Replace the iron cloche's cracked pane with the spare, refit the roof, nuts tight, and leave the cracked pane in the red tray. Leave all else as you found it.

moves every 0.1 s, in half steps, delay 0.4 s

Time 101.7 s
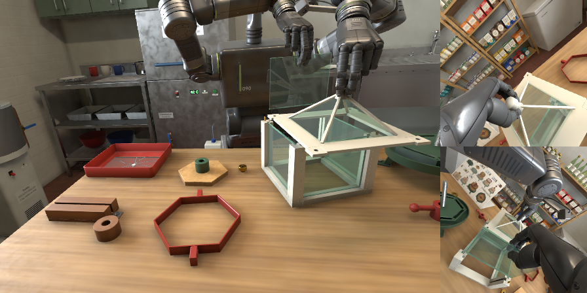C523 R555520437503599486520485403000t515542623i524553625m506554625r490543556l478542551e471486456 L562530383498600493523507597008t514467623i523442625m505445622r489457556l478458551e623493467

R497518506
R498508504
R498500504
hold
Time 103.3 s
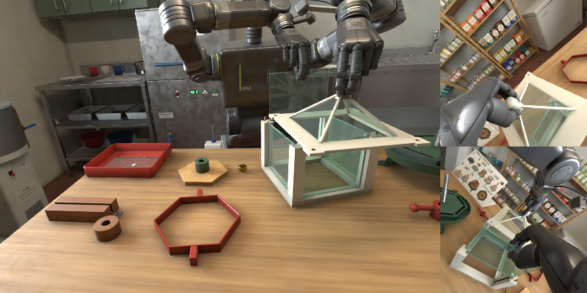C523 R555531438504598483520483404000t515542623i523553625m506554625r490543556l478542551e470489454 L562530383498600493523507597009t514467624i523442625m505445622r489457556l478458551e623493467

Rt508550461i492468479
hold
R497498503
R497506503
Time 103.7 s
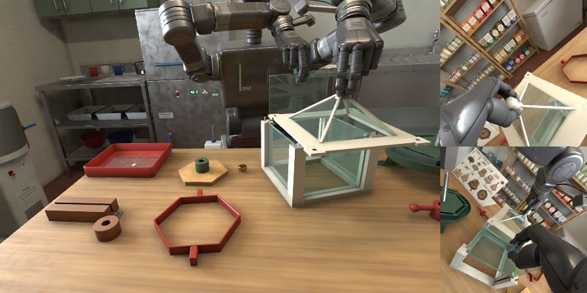C523 R555532438504598483520483404000t515542623i523553625m506554625r490543556l478542551e470490454 L562530383498600493523507597009t514467624i523442625m505445622r489457556l478458551e623493467

R497518503
R498536504
R498548504
R498554504
R498556504
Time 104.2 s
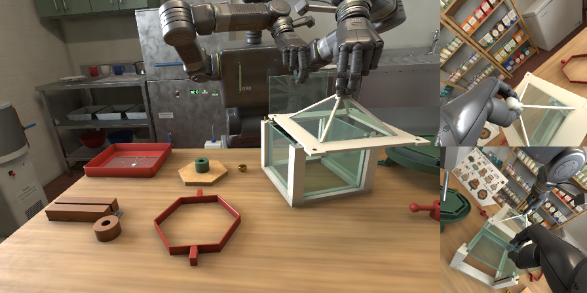C523 R555533438504598483520483404000t515542623i524553625m506554625r490543556l478542551e470490453 L562530383498600493523507597009t514467624i523442625m505445622r489457556l478458551e623493467

R500554503
R497554503
R497554503
R498554504
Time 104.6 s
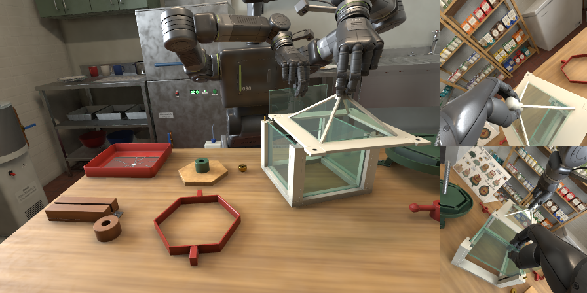C523 R555544438504598483520483404000t515542623i524553625m506554625r490543556l478542551e471495451 L562530383498600493523507597009t514467624i523442625m505445622r489457556l478458551e623493467

R500548503
R500538503
R497526503
R497518503
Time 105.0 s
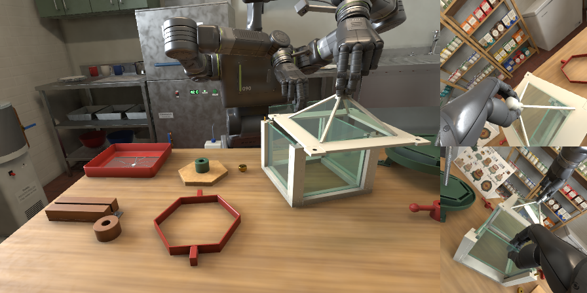C523 R555555438504598483520483404000t515542623i524553625m506554625r490543556l478542551e472500449 L562530383498600493523507597009t514467624i523442625m505445622r489457556l478458551e623493467

R497514503
R498510504
R498504504
hold
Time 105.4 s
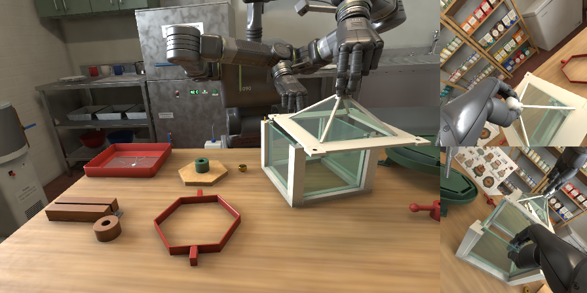C523 R555563438504598483520483404000t515542623i524553625m506554625r490543556l478542551e474505447 L562530383498600493523507597009t514467624i523442625m505445622r489457556l478458551e623493467

R497500503
hold
hold
R497496503
hold
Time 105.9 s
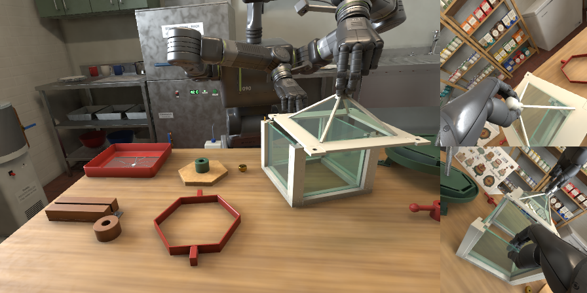C523 R555565438504598483520482404000t515542623i524553625m506554625r490543556l478542551e474506447 L562530383498600493523507597009t514467624i523442625m505445622r489457556l478458551e623493467

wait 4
Rt508549462
hold
Rt504538477i494476487m498480487
R498500504t501512495i498493497m500494497
Rt500499500i500501500m500501500
R498502504t500499500i500501500
Rt500499500i500501500m499501500 Lt503484494
R499500501t500498499i500502499m500502499 L497490503
R499496501t500493499i500506499m500506499r500499502l500499501
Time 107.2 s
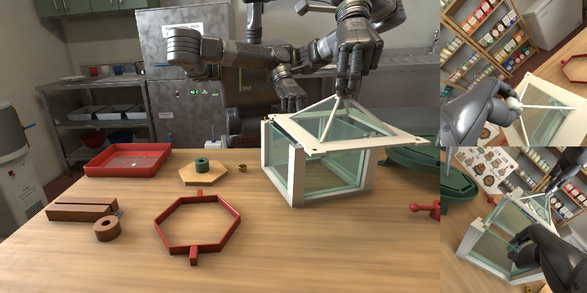C523 R555565438504598483520483404000t515541623i524554626m507554625r490543556l478542551e474506447 L562530383498600493523507597009t514467624i523442625m505445622r489457556l478458551e623493467

R497484503t500487500i500512499m500512500r500498504l501498503
R497468503t500484501i500515500m500516501r500496505l501498506 L498490504
R497444503t500487501i500512501r500498506l500499504
R493426501500502500500t500493501m500505501r500500504l500500502
